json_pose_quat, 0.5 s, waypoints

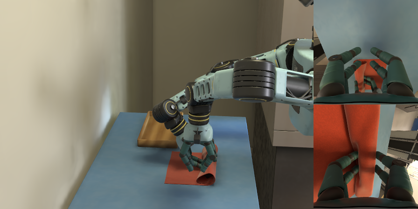R 379 -52 30, -65 1 -76, -76 1 65, 31, tips 19 -22 131, 19 26 132, -19 25 132, -19 -22 131. L 406 153 105, 0 0 -100, 100 -1 0, 20, tips 18 18 131, 19 -18 131, -19 -18 131, -19 18 131. Base. Camera 363 1564 754, 11 -94 -31, -99 -12 0
{"right": {"position": [0.379, -0.052, 0.030], "rotation": [0.244, 0.660, -0.666, -0.247], "gripper": 0.031, "thumb": [0.019, -0.022, 0.131], "index": [0.019, 0.026, 0.132], "middle": [-0.019, 0.025, 0.132], "ring": [-0.019, -0.022, 0.131]}, "left": {"position": [0.406, 0.153, 0.105], "rotation": [0.001, -0.711, -0.703, 0.001], "gripper": 0.020, "thumb": [0.018, 0.018, 0.131], "index": [0.019, -0.018, 0.131], "middle": [-0.019, -0.018, 0.131], "ring": [-0.019, 0.018, 0.131]}, "base": [0.000, 0.000, 0.000]}

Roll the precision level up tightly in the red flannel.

{"right": {"position": [0.378, -0.052, 0.030], "rotation": [0.255, 0.657, -0.662, -0.255], "gripper": 0.017, "thumb": [0.018, 0.002, 0.121], "index": [0.019, -0.010, 0.116], "middle": [-0.019, -0.010, 0.116], "ring": [-0.019, 0.011, 0.115]}, "left": {"position": [0.405, 0.153, 0.105], "middle": [-0.019, -0.019, 0.131]}}
